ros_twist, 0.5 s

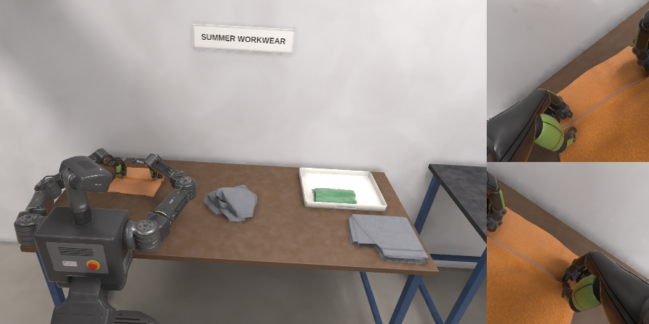R 673 -89 19, 6 8 -99, 100 -7 6, 6, tips 17 45 117, 21 60 122, 4 73 124, -12 74 121, -28 76 109. L 691 100 18, 4 -10 -99, -99 10 -5, 21, tips 16 -33 122, 20 -66 124, 4 -73 125, -12 -70 121, -28 -72 109. Base. Camera -956 -563 1154, 85 0 -52, 3 -100 5

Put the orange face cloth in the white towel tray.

right_twist: {linear: {x: -0.002, y: -0.003, z: 0.002}, angular: {x: 0.00, y: 0.00, z: 0.00}}
right_gripper: {position: 0.051}
right_thumb: {thumb_x: -0.004, thumb_y: -0.072, thumb_z: 0.015}
right_index: {index_x: 0.000, index_y: 0.046, index_z: 0.008}
right_middle: {middle_x: 0.000, middle_y: 0.017, middle_z: 0.003}
right_ring: {ring_x: 0.000, ring_y: 0.017, ring_z: 0.000}
right_little: {little_x: 0.000, little_y: 0.017, little_z: 0.000}
left_twist: {linear: {x: 0.000, y: 0.000, z: 0.000}, angular: {x: 0.00, y: 0.00, z: 0.00}}
left_gripper: {position: 0.028}
left_thumb: {thumb_x: -0.001, thumb_y: 0.011, thumb_z: 0.003}
left_index: {index_x: 0.002, index_y: -0.002, index_z: 0.002}
left_middle: {middle_x: 0.000, middle_y: 0.000, middle_z: 0.000}
left_ring: {ring_x: 0.000, ring_y: 0.006, ring_z: 0.000}
left_little: {little_x: 0.000, little_y: 0.006, little_z: 0.000}
cmd_vel: {linear: {x: 0.000, y: 0.000}, angular: {z: 0.000}}
